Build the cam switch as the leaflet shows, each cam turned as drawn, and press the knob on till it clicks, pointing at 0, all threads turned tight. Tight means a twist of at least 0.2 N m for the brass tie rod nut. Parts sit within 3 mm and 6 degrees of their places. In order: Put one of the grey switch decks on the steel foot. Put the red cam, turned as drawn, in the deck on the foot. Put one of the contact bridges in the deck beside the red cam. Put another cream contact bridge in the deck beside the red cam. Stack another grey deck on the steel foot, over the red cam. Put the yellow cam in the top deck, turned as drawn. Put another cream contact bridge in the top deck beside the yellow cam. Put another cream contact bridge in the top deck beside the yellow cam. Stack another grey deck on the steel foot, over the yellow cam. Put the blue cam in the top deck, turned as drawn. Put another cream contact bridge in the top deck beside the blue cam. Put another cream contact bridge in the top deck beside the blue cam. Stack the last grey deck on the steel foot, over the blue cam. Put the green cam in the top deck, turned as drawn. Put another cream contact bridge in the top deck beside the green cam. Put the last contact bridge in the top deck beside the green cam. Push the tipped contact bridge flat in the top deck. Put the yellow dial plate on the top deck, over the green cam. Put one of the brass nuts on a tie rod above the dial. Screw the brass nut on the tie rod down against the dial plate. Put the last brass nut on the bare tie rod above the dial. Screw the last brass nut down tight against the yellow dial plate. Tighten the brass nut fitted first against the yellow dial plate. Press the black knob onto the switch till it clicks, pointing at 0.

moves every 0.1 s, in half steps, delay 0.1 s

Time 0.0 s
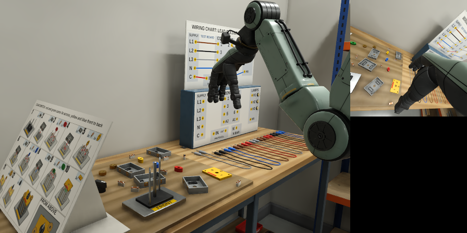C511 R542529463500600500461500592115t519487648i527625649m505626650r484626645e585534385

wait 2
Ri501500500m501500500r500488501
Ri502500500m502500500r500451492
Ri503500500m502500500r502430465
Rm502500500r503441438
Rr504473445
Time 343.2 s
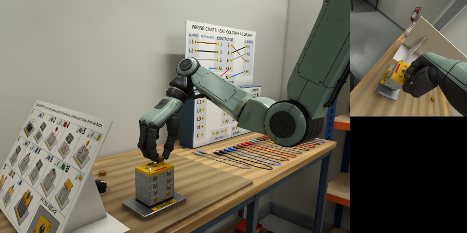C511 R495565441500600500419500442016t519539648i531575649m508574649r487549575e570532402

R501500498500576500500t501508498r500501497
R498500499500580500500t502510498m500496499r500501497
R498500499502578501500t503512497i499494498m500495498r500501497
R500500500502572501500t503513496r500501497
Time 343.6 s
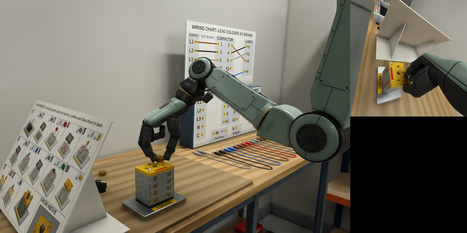C511 R495565441500600500400500503017t518539648i531574650m508574649r487550570e582536387

R500500500502568501500t503512496
R500500500500568500500t503510498i499496499m499496499r500501498
R500500500500566500500t503508498m499497499r500502499
R499500502502564501500
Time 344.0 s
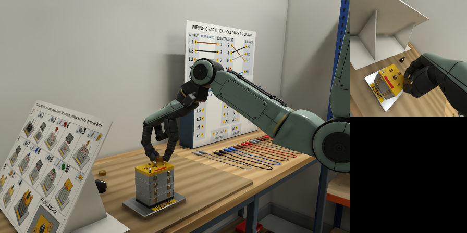C511 R495565440500600500411500546017t518539648i531575650m508574649r487551568e586537381

R498500499502564501500t504509498
R496500498500564500500t505511497i499494498m500497499
R496500498501564498500t506513496
R496500498501568498500i499493498
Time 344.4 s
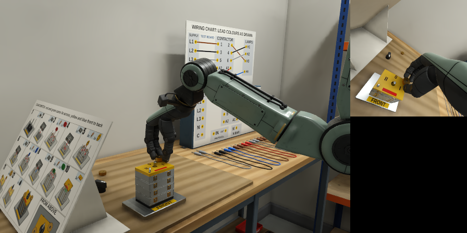C511 R495565441500600500443500582016t516539648i531575650m507572648r487552567e587537379

R496500500500572500500
R496500500498572499500t508513496
R496500500498572499500
R495500502499568497500t507510498i499495499
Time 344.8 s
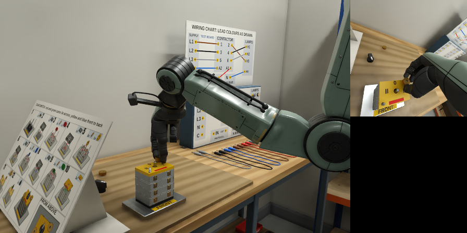C511 R495565440499600500492500600015t516539648i531574650m508572648r487552567e580537381

R496500503499550497500t499503500i500499500m500499500
R501500503499532497500t497500500i500501500m500499499
R502500501498516499500t498500499i500502500m500499499
R500502500498506499500t500500499i500502500m500500499
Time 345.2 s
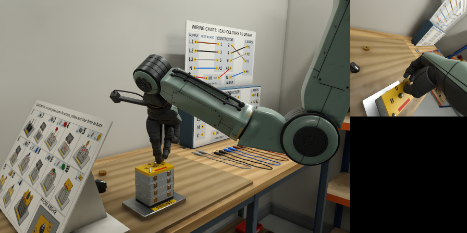C511 R494565441500600501525499597018t515537649i532574650m508574649r487552567e569535384

R500502500i500502500m500501500
Rt500499500i500503500m500502500
R500500500498496499500t500499500i500502500m500502500
R500500500500484500500i500501500
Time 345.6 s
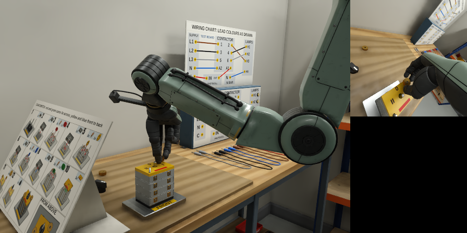C511 R494565441500600500525500597022t515536648i532578650m508575648r487552567e568535384

R503500499500470500500
R503500499500452500500t501499500r500499501
R503500499500436500500t502499500m500501501r500498505
R502500501500430500500t503499501i499501500m500502501r500497508
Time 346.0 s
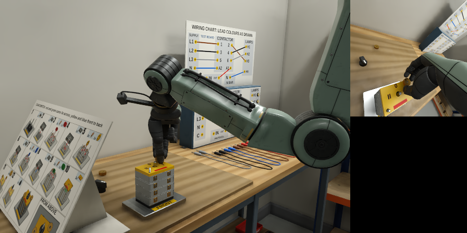C511 R494565440501600500491500600024t516535648i532578650m508576649r487551569e577536382

R502500501499428502500t503499501r500497508
R502500501499430502500r500499506
R502500501500432500500t502500500r500500504
R500500500500434500500t501500500m501501500
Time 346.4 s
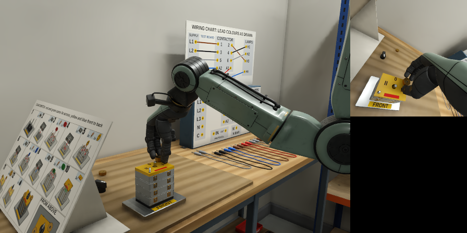C511 R495565441501600500442501581026t519534649i531579650m508578649r487549578e586537380

R500502500499438502500
R500500500499438502500r500500501
R502500501499438502500
R501500503499436502500
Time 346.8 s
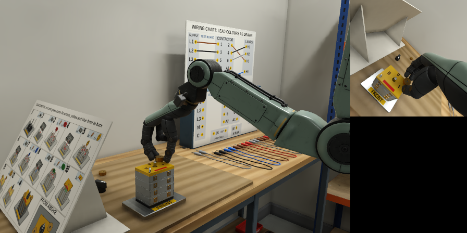C511 R495565440501600500414500550026t519534649i531579650m509579649r487549579e587537380

R501500503500434500500
R499500502500432500500
R500500500498428499500
R500500500498422499500t500503500i500499500m500498500
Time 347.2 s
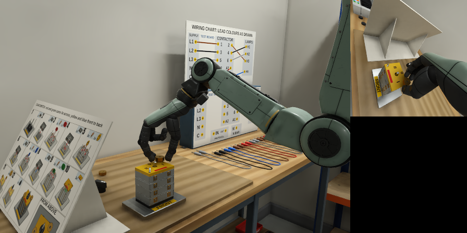C511 R495565441500600501400500494026t519534649i531579650m509579649r487549580e581536388

R499500502498416499500t500505500i500496500m500496500
R501500503498416499500t500504500
R499500502498428499500t500501499i500501500m500501500
R499500502499450497500t501505498i500500499m499500499r500500499
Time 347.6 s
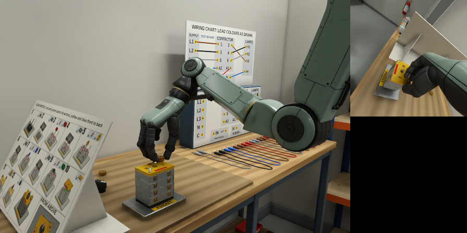C511 R495565441499600501417500444020t519537649i531576650m509576649r487549580e573533398

R500500500499490497500t501510497i499496499m499497499r500500496
R501498498500526500500t501514496i499493498m499494498
R502498496500552500500r500500496
R501500498500568500500r500500497
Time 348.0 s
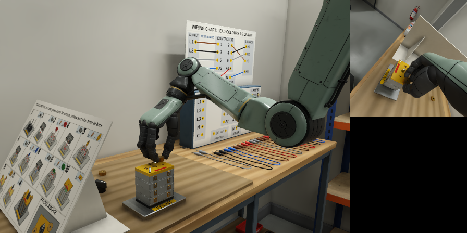C511 R495565441500600500418500443017t518539648i531576649m508574648r487549576e570532401

R501500498500578500500t504512497m500496499r500500497
R500500496500582500500t506512497r500500497
R500498496502580501500r500501497
R500498496502574501500t510512497i499494499r500501497
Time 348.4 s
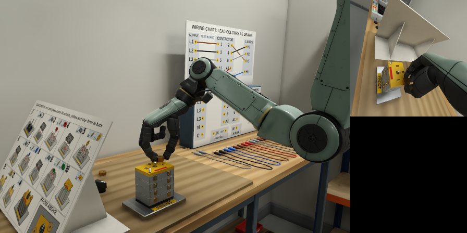C511 R495565441500600499400500505016t516540648i531576649m508573649r487549572e582537387

R498500499502570501500
R498500499502568501500t506512497r500501497
R497500496502566501500
R497500496500564500500
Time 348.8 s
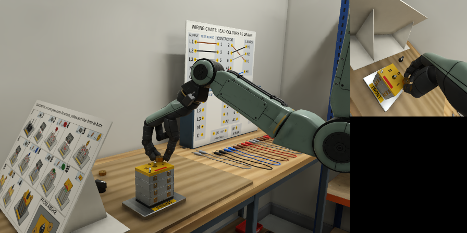C511 R495565441500600500412500548015t516540648i531575650m508572648r487550569e587537381

R495500497501564498500t509512497r500501499
R495500497503566499500
R496500500502566501500
R497500501500570500500
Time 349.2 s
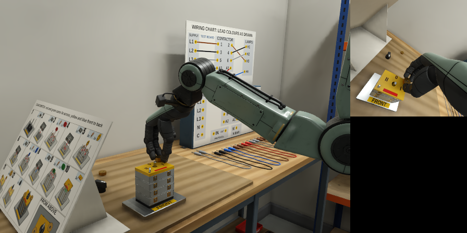C511 R495565440500600500450500586016t518539648i531575650m508574649r487552567e586537379

R497500501500574500500
R496500500501574498500
R493500501501572498500t509513496i498494498
R495500502501564498500t506508498i499496499m500499500
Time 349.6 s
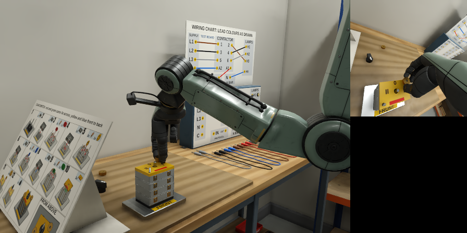C511 R495565440499600500502500600015t520539648i531575650m507573648r487552567e575536382

R498500504501548498500t498501500i500499500m500499500
R501498503501530498500t497500499i500501500
Rt498500499i500502500m500499499
R499500502498504499500t499501499m500500499
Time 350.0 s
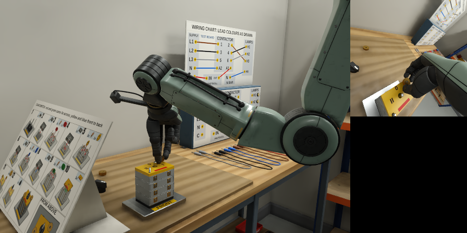C511 R495565440500600501525499597019t517537648i531575650m507573649r487552567e569535384

Rt500501500i500502500m500501499
R500500500t500499500i500502500m500502500
R500494500i500501500m500502500
R496476503500498500500
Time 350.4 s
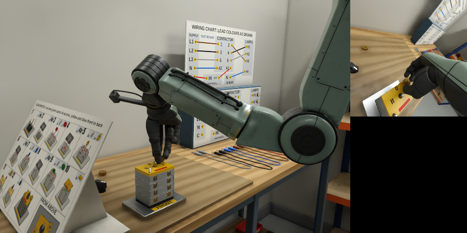C511 R494565440500600500526500597022t516536648i531578650m507575648r487552567e568535384

R489468508500490500500t500498500i500502500m500502500
R477480518500480500500t502494500i500505500m500506501r500498505
R468496527500474500500m500507501r500499506
R462504530500470500500t502496500r500499506
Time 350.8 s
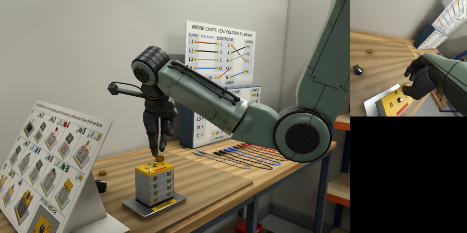C511 R490561444500600500513500599032t518531648i531582650m508581649r487550571e566534386

R459512531500466500500t502498501m501503501r500499507
R459516533502464501500
R459518533501464503500r500499505
R458520534501464503500
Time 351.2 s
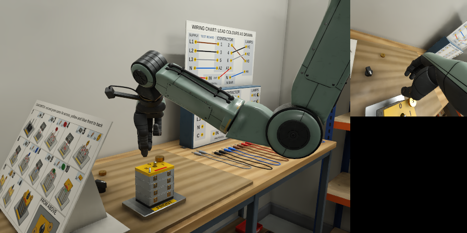C511 R482563450501600500490500600036t519529649i531583650m508583650r487549578e564533388

R455522535501462503500
R455524535500462500500
R455524535500462500500
R453522534501460503500
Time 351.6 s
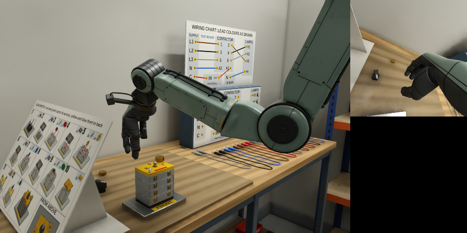C511 R472568458501600500463501593036t519529649i531583650m508583650r487549580e561532392

R455522535501460503500
R455522535501462503500
R455524535501462503500
R455524535499462502500
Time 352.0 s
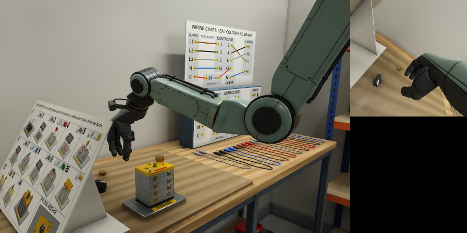C511 R462573466501600500437500578036t519529649i531583650m508583650r487549580e557529398

R454522537499462502500
R454522537501462503500
R457524536501462503500
R459524533499464502500
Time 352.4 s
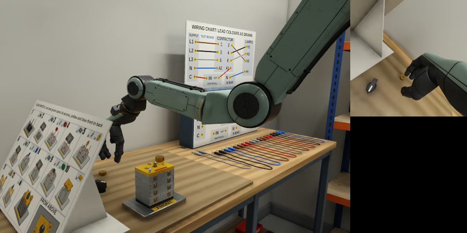C511 R452578473501600500417501556036t519529649i531583650m508583650r487549580e549523408

R463520528499470502500
R472516519499478502500
R485512512501486503500
R493504505501492503500
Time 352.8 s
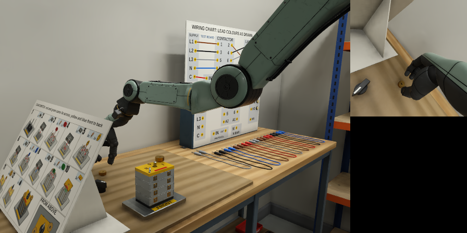C511 R444583479500600500407500537036t519529649i531583650m508583650r487549580e540513419

hold
R500500500500500500500
R501502498
R501506498
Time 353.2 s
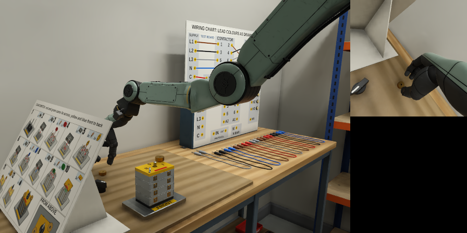C511 R444583479500600500407500536036t519529649i531583650m508583650r487549580e540513419

R501522498
R501534498
R501538498
R501536498
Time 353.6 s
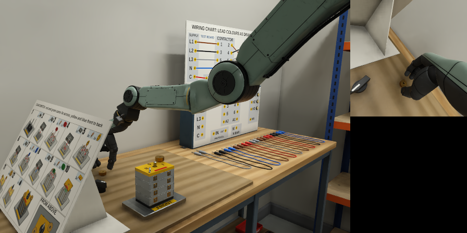C511 R444589479500600500407500536036t519529649i531583650m508583650r487549580e539512420

R500528500
R500518500
R500508500
hold
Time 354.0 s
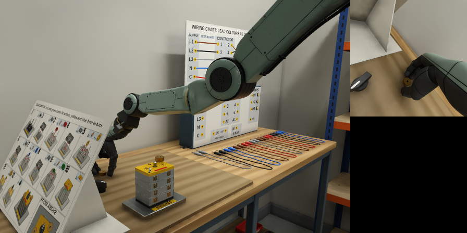C511 R444593479500600500407500536036t520528649i531583650m508583650r487549580e538510421

hold
Rt500504500i500498500m500497500
Rt500506500i500495500m500495500
Ri500496500m500495500
Rt500507499i500496500m500495500
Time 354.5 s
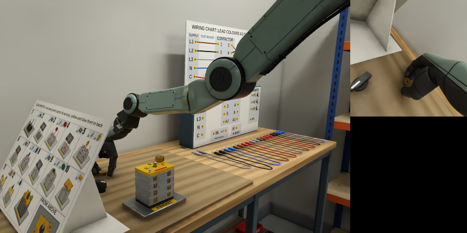C511 R444593479500600500407500536032t519529649i531580650m508580650r487549580e538510421

Rt500508499i500496500m500495500
Ri500496500
Ri500497500
Ri499499500m500498499
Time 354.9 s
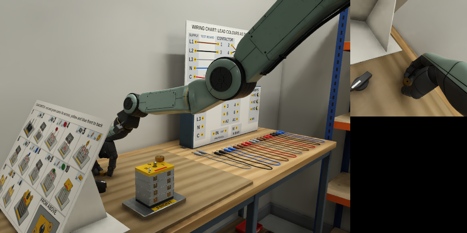C511 R444593479500600500407500536024t519532649i531575650m508575650r487549580e538510421

Rt501512497i499497499m499496498r500500497
Rt501517495i499494498m499493497r500500496
R500502500t501517495i499494498m499493498
R500490500t501515496i499494498m500494498r500500497
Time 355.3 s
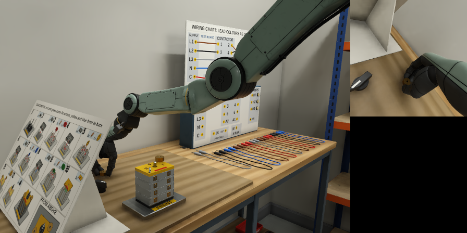C511 R444593479500600500407500536018t520536648i530574649m508572649r487549577e538510421

R500480500t501512497r500500497
R500474500t500508499i499495499m500496499r500500497
R500476500t500508498r500500497
Rr500501497
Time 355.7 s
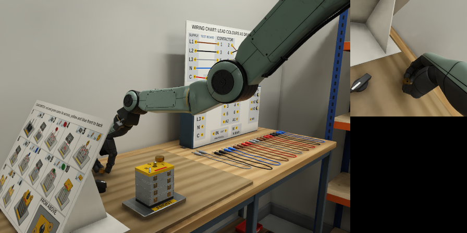C511 R444590479500600500407500536017t520537648i530574649m508572649r487549573e539512420

Rm500496498r500501497
R500500500
Rr500501497
R503498499500498500500
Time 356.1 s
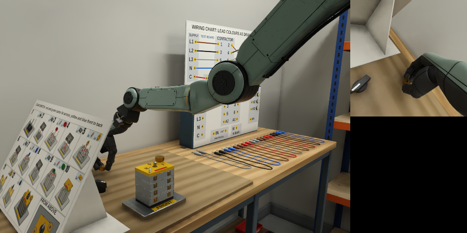C511 R444588479500600500407500536018t520536648i530574650m508572649r487550570e539512419

R506492496500492500500
R509486496500484500500r499501499
R512482495500474500500
R517480493500468500500
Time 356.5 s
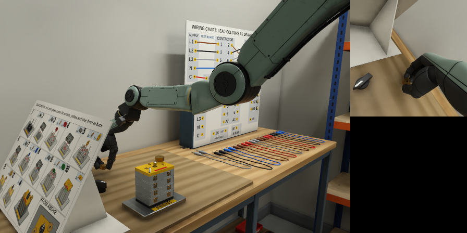C511 R446586478500600500404500528018t519536648i530574650m508572649r486551567e541513420

R520478492500464500500t500511497m500495498
R521478490498462499500t500512497i500494498
R520478492498462499500t501514497i499493498m500494498
R520478492498462499500
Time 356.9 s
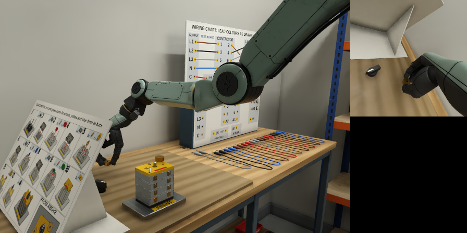C511 R449582477500600501400500504017t519537648i530574650m508572649r486551567e542513422

R521480490498462499500t501513496m500494497
R520480492498462499500t500510497i499495498m500495498
R520478492498462499500t500507498i500496499m500496499
R521478490498462499500t500508498i500495499m500497499
